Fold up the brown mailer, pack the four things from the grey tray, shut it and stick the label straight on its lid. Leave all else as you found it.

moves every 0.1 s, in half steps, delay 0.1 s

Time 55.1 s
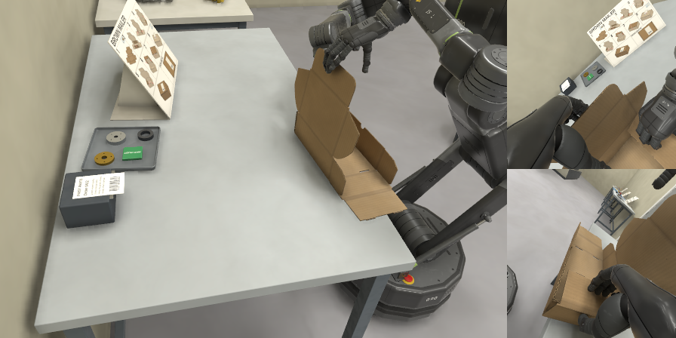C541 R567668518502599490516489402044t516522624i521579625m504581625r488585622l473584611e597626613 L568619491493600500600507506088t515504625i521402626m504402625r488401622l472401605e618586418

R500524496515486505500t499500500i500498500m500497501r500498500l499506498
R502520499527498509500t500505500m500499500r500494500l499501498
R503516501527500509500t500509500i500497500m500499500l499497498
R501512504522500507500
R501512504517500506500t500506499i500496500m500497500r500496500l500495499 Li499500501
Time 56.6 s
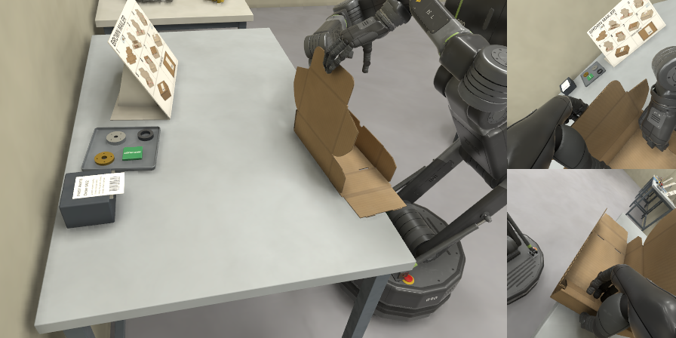C541 R565677521496599513530513406031t515527624i521572625m504573625r488573622l473571609e592624605 L568619491493600500600507506088t515504625i521402625m504402625r488401622l472401605e618586418

R500500506505500502500i500496500m500497500r500499500l500498500
R500500504507500502500t500504500i500496500
R501498502505500502500t501506499r500499500
Rt501508498i500495499m500497499r500498500l500498500
Rt501508498i500494499m500496499 Li500500501
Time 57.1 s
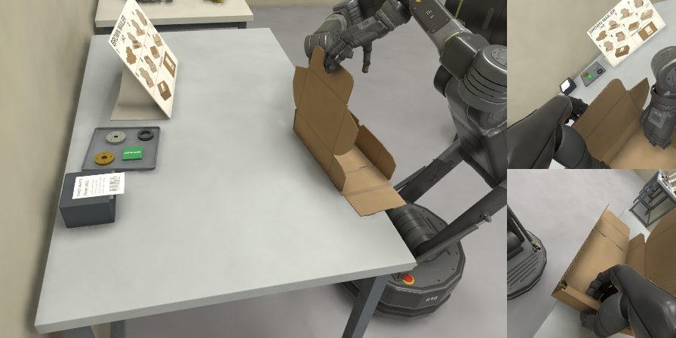C541 R565678522495598517530517406026t515529624i521569625m504571625r488571622l472569609e591624605 L568619491493600500600507506088t515504625i521402625m504402625r488401622l472401605e618586418

Rt501509498i500493499l500498500
R502494499t501509498i500493499m500496500r500498500 Li501500500
R504492499t500510497i500493498m500496499l500498500 Li500500499
R502492499t500511497i500492498m500496499r500498499l500498500
Rt500511497m500496499r500498499l500498500
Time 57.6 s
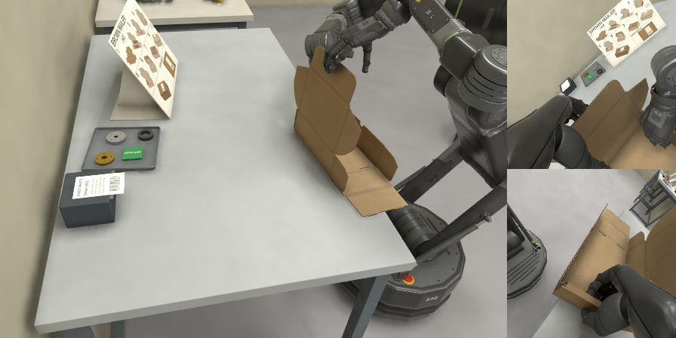C541 R565677522494598517530518406018t516534623i521565625m504567625r488569622l472566609e591624605 L568619491493600500600507506088t515504625i521402626m504402625r488401622l472401605e618586418

Rt501512497i499492498
Rt501513496i499490498m501495499l500499500
Rt501515495i499489497m501494498l500499500
Rt501516495i500488497m500493498r500499500l500498500
Rt501517494i500488496
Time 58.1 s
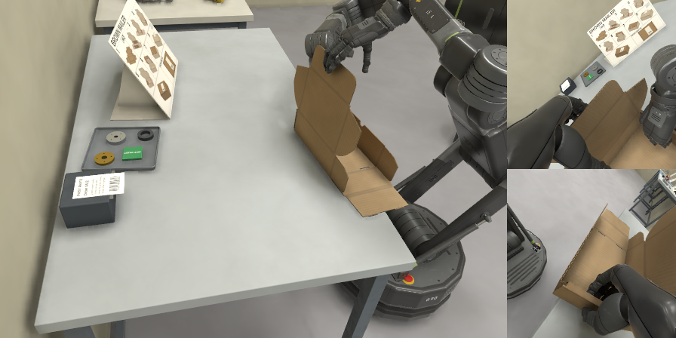C541 R565677523494598517530518406015t516535623i521564625m504566625r488567621l472564609e591623605 L568619491493600500600507506088t515504625i521401625m504402625r488401622l472401605e618586417

Rt502517493i500488496m500493498l500498500
Rt502517493i499487496m501493498r500499500
Ri499488496m501494498l500498500
Rt502516494i499487496m500494498r500498500l501498500
R506496500t502518492i500487495m500493498
R507496502t502520492i500486495r500498500l501498499
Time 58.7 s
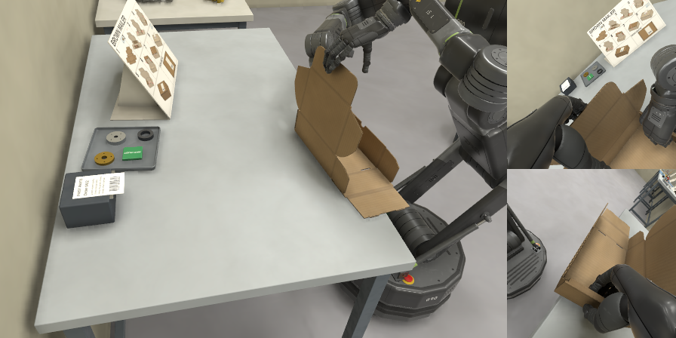C541 R565677522494598517530518406006t516540622i520560624m504561624r488565621l472561609e591624605 L568619491493600500600507506088t515504625i521401625m504402625r488401622l472401605e618586417

Rt502521490i499485494m500492497r500498500
Rt502522490i499484494
Rt503523489i499483494m500491497r500498500
hold
R502496499502502499500t503525488i499483493r500498500l499500500 L502498499500502500500
R506496500502510499500 L498498501500508500500
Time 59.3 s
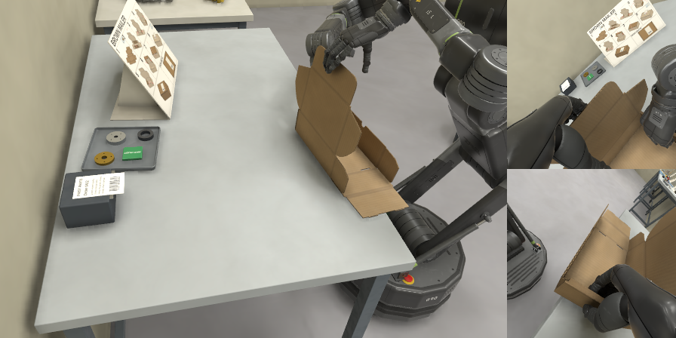C541 R565677523494598517530518406005t516540622i521559625m504560625r488562621l473560609e591623606 L568619491493600500600507506088t515504625i521401625m504402625r488401622l472401605e618586418

R511498500500516500500 L494498500501514502500
R513498501500520500500m501491496r500497499l500499500 L492498501501518502500
R511498500500518500500 L494498500500518500500
R506496500501512502500 L496498501500512500500
L500498500
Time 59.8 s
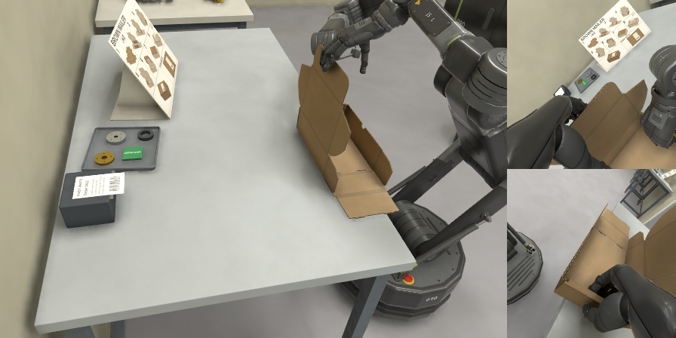C541 R568677523497598518517518403005t516540623i521559625m504560625r488561621l472560609e593624607 L566619492493600501600507493088t515504625i521401625m504402625r488401622l472401605e619586416

Li500501501
hold
hold
hold
hold
L504500500
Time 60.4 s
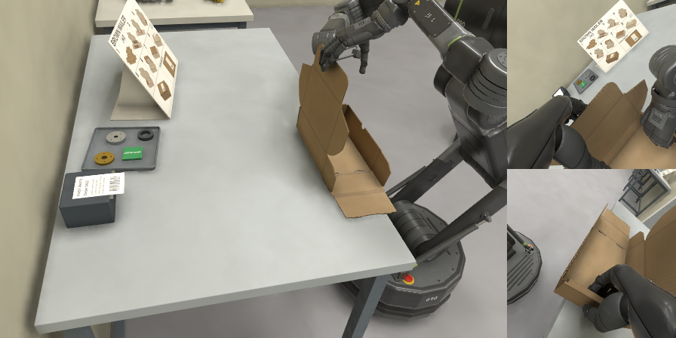C541 R568677523497598518516518403005t516540623i521559625m504560625r488561621l472560609e593624608 L566619492493600501599507492088t515504625i521402626m504402625r488401622l472401605e620586415

hold
hold
hold
R502504499 Li501500500
R502508499 Li501500499
R503512501e500498500 Li500500499
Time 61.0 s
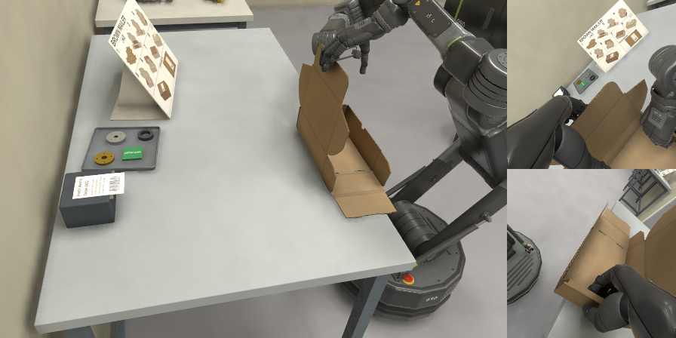C541 R568677523497598518516518403005t516540623i521559625m504560625r488561621l472560609e593624608 L566619492493600501599507493088t515504625i521402626m504402625r488401622l472401605e620587415

R503510501
R503508501
Rt502519492i499488495m500493497 Li500500501
Rt501507498i500496499m500498499r500499500
Rt500499500i500501500m500501500r500501500l500501500
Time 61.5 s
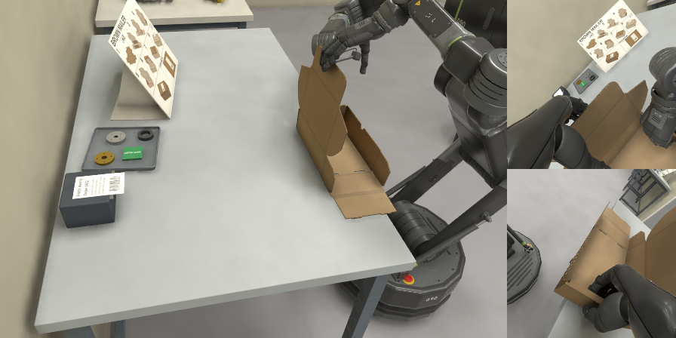C541 R567678523497598517516518403005t515539623i521558624m504560624r488561621l472560609e593624608 L566619492493600501599507493089t515504625i521400625m504402625r488401622l472401605e620586415

Rt500499500i500502500m500502500r500502500l500502500
Rt500499499i500502500m500503500r500503500l500503500 Li500502500
Rt500498500i500502500m500503500r500503500l500503500
Rt500493500i500506500m500506500r500506500l500507500
Rt500488501i500510500m500508501r500508501l500510500
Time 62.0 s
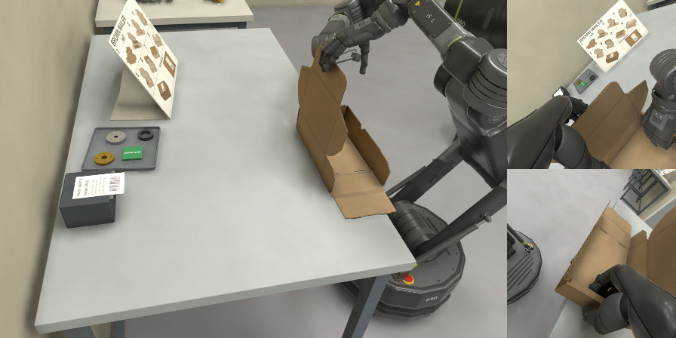C541 R568679523497598518516518403012t515536623i521562625m504564624r488564621l472563609e593624608 L566619492493600501599507493088t515504625i521402625m504402625r488401622l472401605e620586415

Rm500505501r500505501 Li500499500
R502498499t500493501i500504501
R502494499
R502476499
R502454499497500499500t500503500i500497500m500497500r500497500l500497500
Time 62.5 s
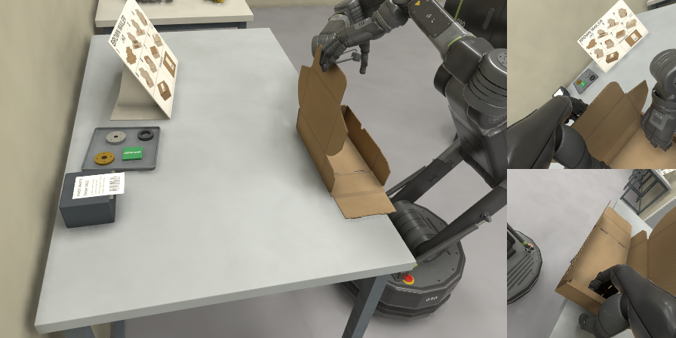C541 R568679523497598518516518403031t515524624i521571626m504570625r488570622l472572609e593624608 L566619492493600501599507493088t515504625i521401625m504402625r488401622l472401605e620586415

R501442502490498497500t500504500m500499500
R499440503484494498500t501512497i499493498m500497499r500496500l500495500
R500444506479492495500t500503500i500496500m500497500
R497450510477492496500t500507498i500495499m500497499
R497468514483494496500t499496502i500501501m500499501
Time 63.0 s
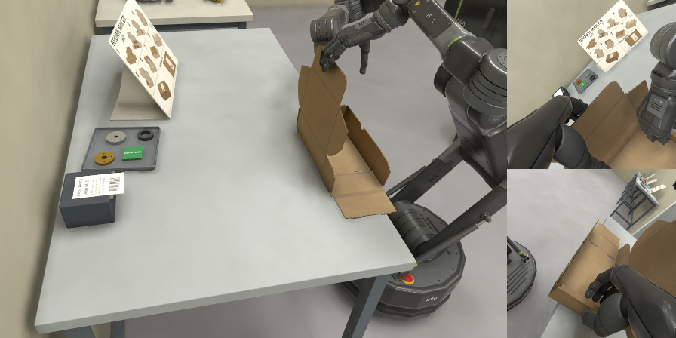C541 R567664524499600504521505402018t515532623i521564625m504565625r488566622l472567609e593620613 L566619492493600501599507493088t515504625i521401625m504402625r488401622l472401605e620586415

R497482514490496497500t500503500i500497500m500499500
R500494511t501512496i499493498m500496499
R501496504498500501500t500498501i500501500m500499500
hold
Rm500502501
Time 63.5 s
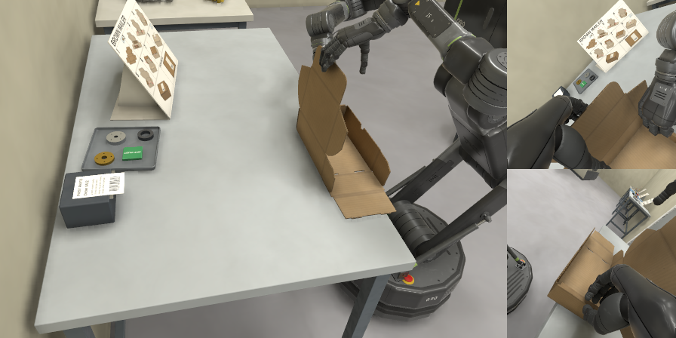C541 R567662526500600500523500403012t515536623i521561625m504563625r488566622l472567609e595620616 L566619492493600501599507493088t515504625i521401625m504402625r488401622l472401605e620586415

hold
R503502501
R505506502500502500500
R505512502
R504518500
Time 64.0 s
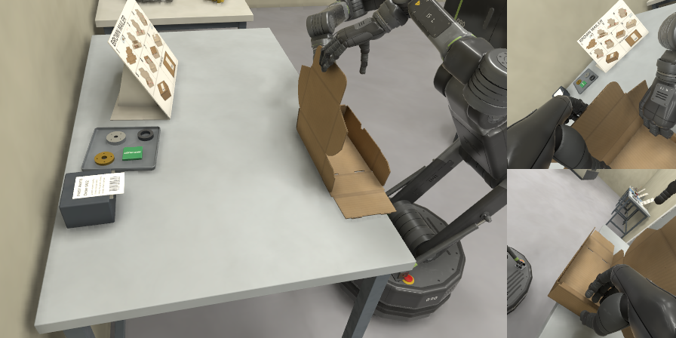C541 R567663526500600500522500402020t515529625i521565625m504565625r488566622l472567609e595620616 L566619492493600501599507493088t515504625i521401625m504402625r488401622l472401605e620586415

R502522499
R502524499
R503530503
R502536506m500505504
R501538508m500506504 Li500501500
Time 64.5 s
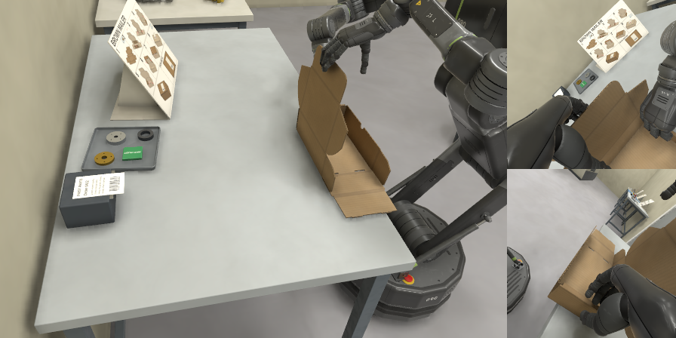C541 R567666525499600498522498402018t515529625i521565625m504559620r488566622l472567609e596622616 L566619492493600501599507493088t515504625i521401625m504402625r488401622l472401605e620586415

hold
Rm499511508
R501528508m499514511
Rm499517512 L495486491
Rm499519513 L489464476
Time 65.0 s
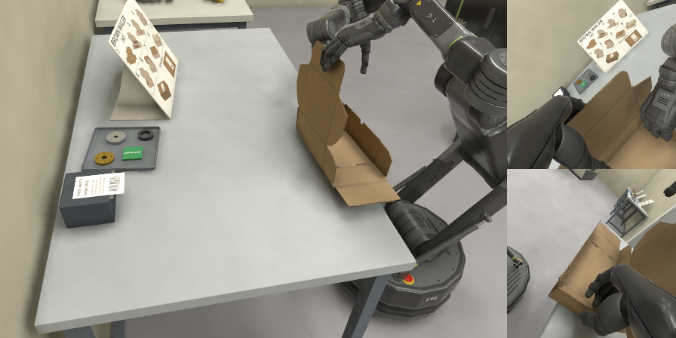C541 R567668525499600498522498402015t515529625i521565625m505554616r488566622l472567609e597622616 L566619492493600501599507492088t515504625i521402625m504402625r488401622l472401605e620586415

R503516507m498522513 L488450453
R502502506m498524514 L495452433e538472459
R501496504m498524512 L510468415503498501500t500506499i500495500m500494500r500494500l500496498e562484439
Rm499523510 L525488404505494502500t500508498i500493499m500492500r500493500l500494497
Rm499520507 L537510397511488502500i500494499r500494500
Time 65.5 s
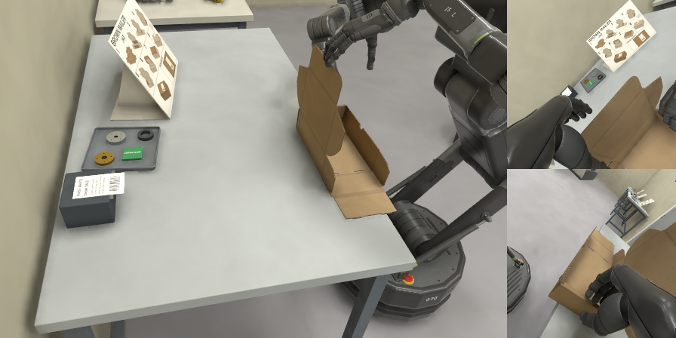C541 R567665526499600498522499402020t515529625i521565625m504564625r488566622l472567609e596622616 L566609477492600502599508493095t515508624i521398625m504398626r488397622l472399604e627582407

R503512501 L544530399517482504500
L547542400520478507500
L548546402520478507500
Rm499517505 L550548401522478507500
L548548404522478507500
